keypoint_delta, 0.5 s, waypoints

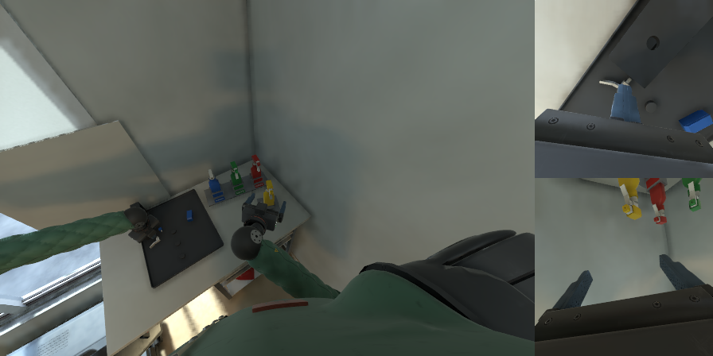R 5 553 374, 28 35 89, -95 0 30, 110. L -555 839 363, -15 98 8, 47 0 88, 0. Base. Camera 901, 0 75 66, 100 0 0

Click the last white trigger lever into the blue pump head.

R500500500 L496532504501500504497500496 B500500500
